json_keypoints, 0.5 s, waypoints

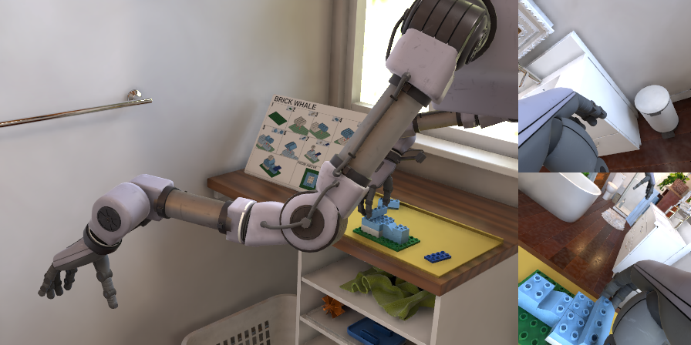R 293 -400 77, -1 1 -100, 40 91 0, 57, tips 15 12 124, 24 84 125, 5 84 125, -12 42 56, -28 39 51. L 593 425 153, 0 0 -100, -100 0 0, 96, tips 15 12 123, 26 -105 124, 5 -106 125, -16 -106 122, -40 -102 103. Base. Camera -148 1189 758, 43 -84 -34, -89 -46 1
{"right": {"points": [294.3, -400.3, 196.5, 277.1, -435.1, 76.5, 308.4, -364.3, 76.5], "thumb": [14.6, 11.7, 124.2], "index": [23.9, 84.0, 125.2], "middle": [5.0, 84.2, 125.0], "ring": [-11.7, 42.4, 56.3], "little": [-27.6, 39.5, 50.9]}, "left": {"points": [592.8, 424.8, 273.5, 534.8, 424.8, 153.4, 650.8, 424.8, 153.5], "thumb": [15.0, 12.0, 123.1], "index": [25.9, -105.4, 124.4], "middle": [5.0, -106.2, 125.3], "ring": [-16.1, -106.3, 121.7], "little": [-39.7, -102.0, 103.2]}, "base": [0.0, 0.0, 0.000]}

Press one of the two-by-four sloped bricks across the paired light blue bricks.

{"right": {"points": [296.7, -399.7, 192.6, 282.8, -428.0, 72.6, 307.6, -370.4, 72.6], "thumb": [17.7, 45.4, 116.3], "index": [22.9, 65.8, 123.2], "middle": [5.0, 66.4, 121.1], "ring": [-11.6, 42.4, 56.2], "little": [-27.3, 39.2, 51.7]}, "left": {"points": [592.7, 424.7, 273.4, 534.7, 424.7, 153.4, 650.7, 424.7, 153.4]}}
